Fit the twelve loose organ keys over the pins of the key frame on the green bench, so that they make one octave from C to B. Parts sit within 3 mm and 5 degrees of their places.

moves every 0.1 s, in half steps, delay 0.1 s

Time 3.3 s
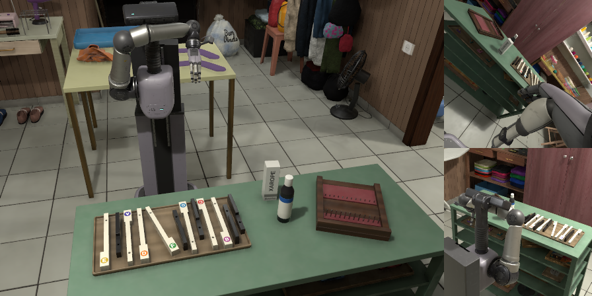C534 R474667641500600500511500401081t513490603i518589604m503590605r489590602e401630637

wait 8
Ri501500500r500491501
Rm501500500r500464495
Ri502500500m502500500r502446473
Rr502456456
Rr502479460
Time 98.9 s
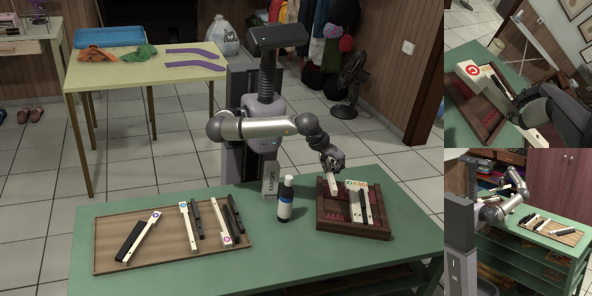C534 R595689499501600503600499492010t512528605i520550605m505550605r491536547e504664523

R654588512500514497500e624526496
R653590510500512497500
R648590509500512497500
R635584508499510498500
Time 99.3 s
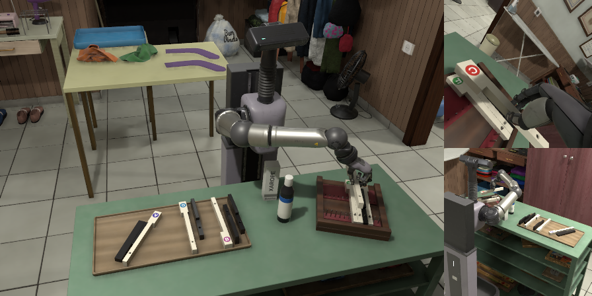C534 R620703501503600504599498485010t512528605i520550605m505550605r491536547e525668523

R618574508
R588560507499504498500
R559544505
R530526501
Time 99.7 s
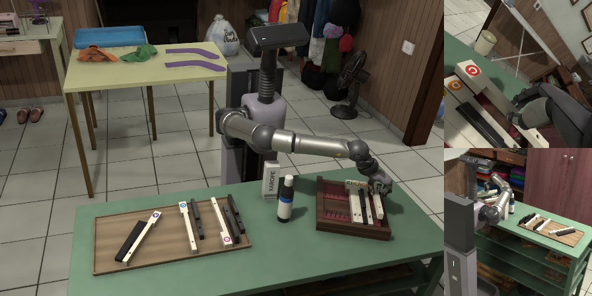C534 R636714502503600504598498482010t512528605i520550605m505550605r491536547e542675528

R513512501
hold
hold
hold
hold
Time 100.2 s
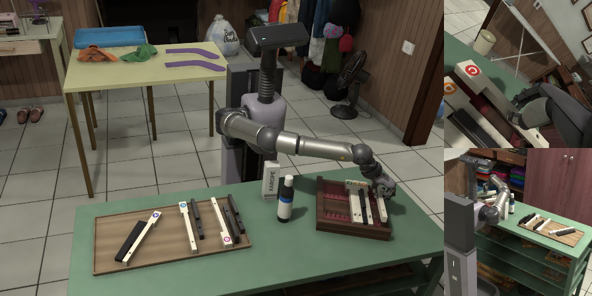C534 R638716502503600504598497482010t512528605i520550605m505550605r491536547e543676529

hold
R498498501
hold
R497498502
hold
R498498501
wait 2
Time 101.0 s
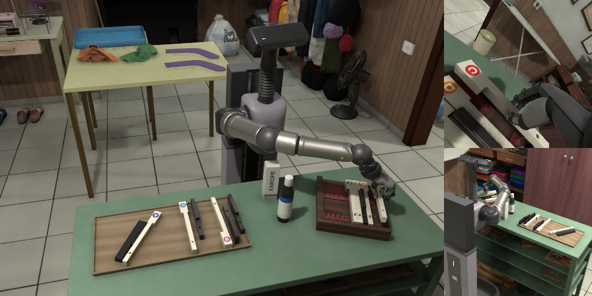C534 R637716502503600504598497482010t512528605i520550605m505550605r491536547e543676528

R500498503498502501500
R501500504500504503500
R502500506499508506500
R502504506
R501508504
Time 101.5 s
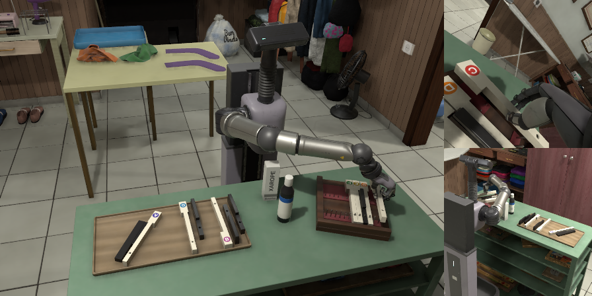C534 R637716502502600503598499479010t512528605i520550605m505550605r491536547e544675529

R500512503
R500514503
R500514503
R500514503e499510496
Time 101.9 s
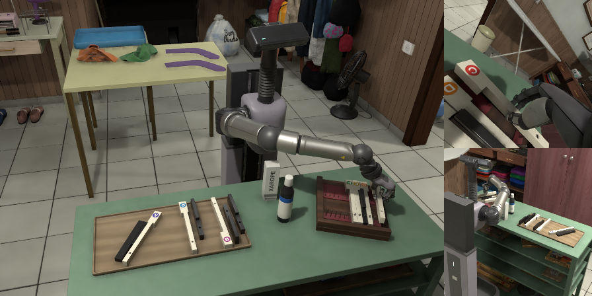C534 R638718502501600503598500478010t512528605i520550605m505550605r491536547e544676529

R498512501e498514494
R498512501500498500500
R498512501
R497514502502496499500
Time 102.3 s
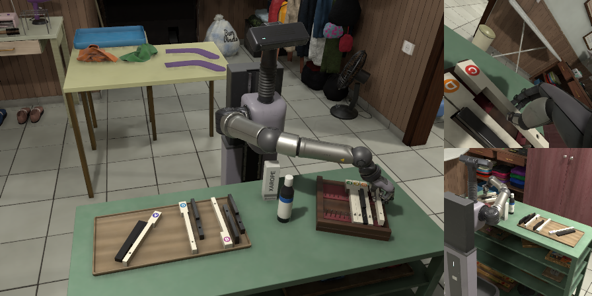C534 R637720502501600503598500479010t512528605i520550605m505550605r491536547e544678528

R497512502
R498512501
R498512501503498500500
R498514501
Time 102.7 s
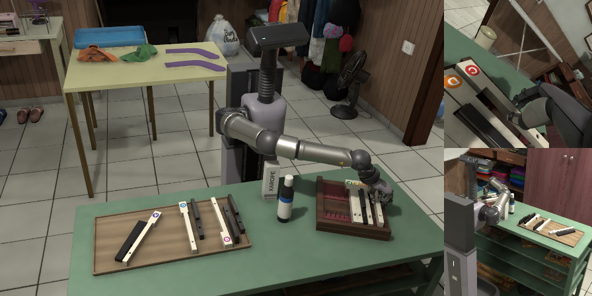C534 R637723502501600504598499480010t512528605i520550605m505550605r491536547e543679528

hold
R500504500502500499500
hold
hold
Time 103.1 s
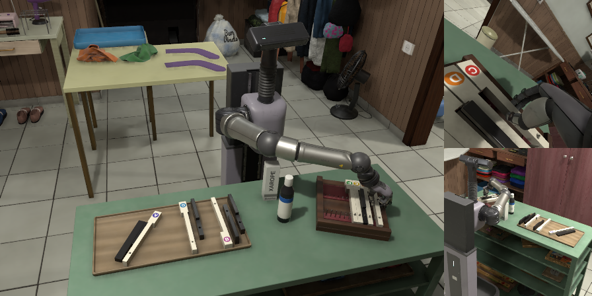C534 R637725502501600505598500481010t512528605i520550605m505550605r491536547e543680527

R500498503
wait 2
R500500503t501510497i499495499m500495498
R500498503t500502500i500499500m500499500
R500484503t500499500i500501500m500501500
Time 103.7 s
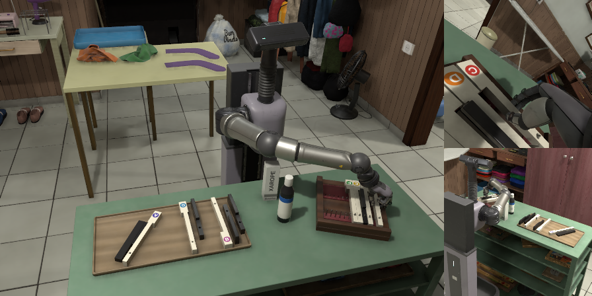C534 R637725502502600505598499481010t513528605i520551605m505550605r491536547e543680527

R497464500t500498500i500502500m500502500
R483440493t500497500i500504500m500504500
R461424483500498500500m500503500
R426424464500496500500t500498500i500501500r500499502
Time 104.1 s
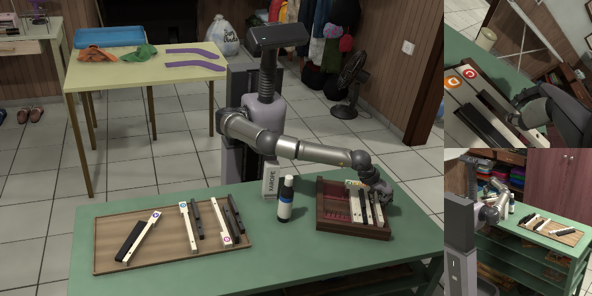C534 R636719502502600505598500481016t512525605i520554605m505554605r491536547e541676527

R393430445500494500500r500498505e412474469
R370440432498492501500r501498506e396484466
R358450426498490501500i500501500r501499505
R353458425498488501500i500501500r500499504
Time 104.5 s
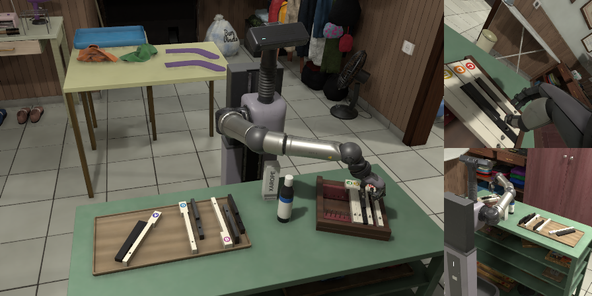C534 R619708493501600505599499484018t512523605i520554605m505555606r491534552e526673522

R351464426498486501500
R348470428498486501500
R345476432498484501500r500500501e409510492
R343484439498484501500e411520494
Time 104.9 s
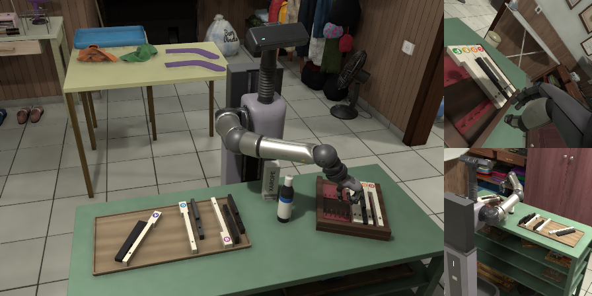C534 R595703480501600504600499491019t512523605i520555605m505555606r491533555e510673520

R340492446498484501500
R335502456498484501500
R333508470498484501500
R332516486498484501500
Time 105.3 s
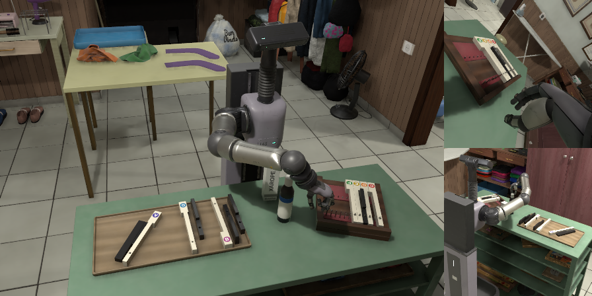C534 R569702471501600503600499500019t512523605i520555605m505555606r491534556e495676520

R332522500498484501500e391524529
R333526516498484501500e390528535
R336530527498484501500e390534545
R338530537498486501500
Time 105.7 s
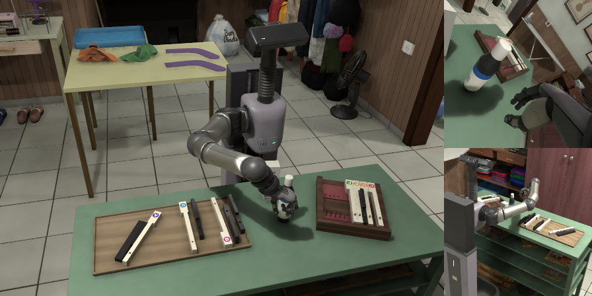C534 R542705470500600502600499509019t512523605i520555605m505555606r491534556e477680525

R339530546498486501500
R341530552498486501500
R342530557498486501500
R344530560498488501500
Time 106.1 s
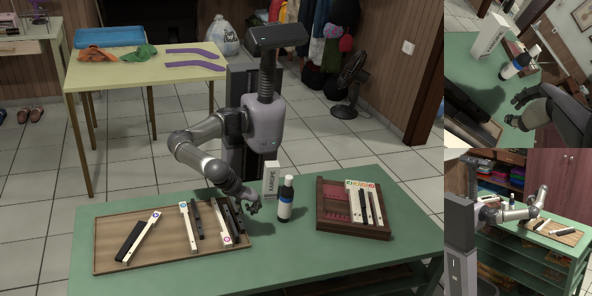C534 R515711477500600501599500517019t512523605i520555605m505555606r491534556e460684536

R350530561500488500500
R362528557500490500500
R379526550501492502500
R408524540
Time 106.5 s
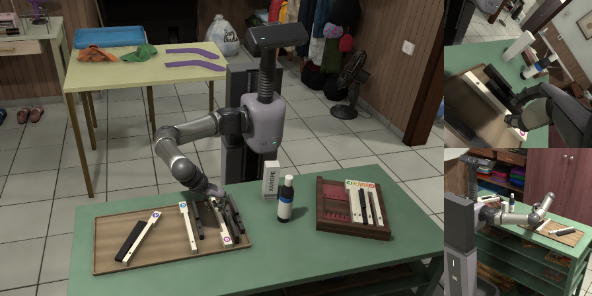C534 R491716486501600500597500523019t512523605i520555605m505555606r491534556e449687548

R439520528
R467514516
R486506508
hold
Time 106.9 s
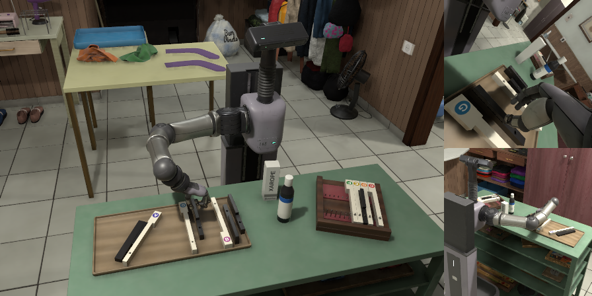C534 R481719490500600500597500524019t512523605i520555605m505555606r491534556e447689553

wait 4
R503498500
R506498501
hold
hold
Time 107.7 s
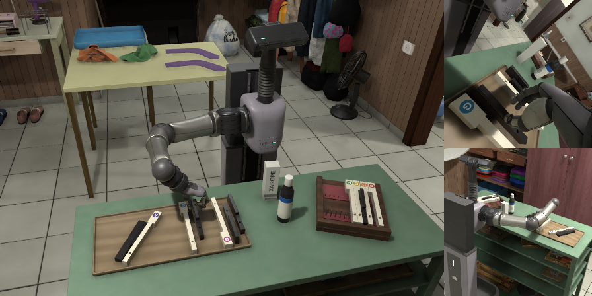C534 R481719490500600500597500524019t512523605i520555605m505555606r491534556e447688553

hold
hold
R503510500499498498500
R503522500
R503532500
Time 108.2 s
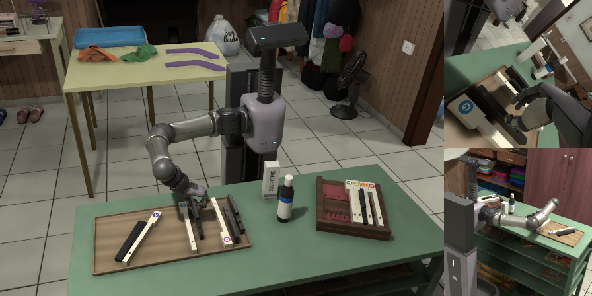C534 R481720490500600500597500525019t512523605i520555605m505555606r491534556e447689553

R503536500
R501530502
R501524502
hold
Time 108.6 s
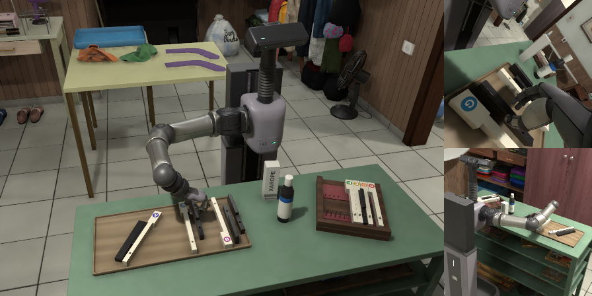C534 R481725490500600500597500525019t512523605i520555605m505555606r491534556e446690553

hold
hold
hold
Rt500506500i500496500m500495500
Rt500507500i500495500
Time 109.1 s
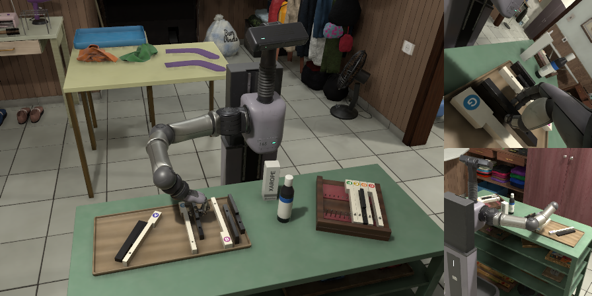C534 R481726490500600500597500525019t512523605i520555605m505555606r491534556e446690553

Ri500495500m500494500
Rt500507500i500494500m500494500
Rt500504499i500499500m500498499
Rt501510497i499497499m500497498r500500499
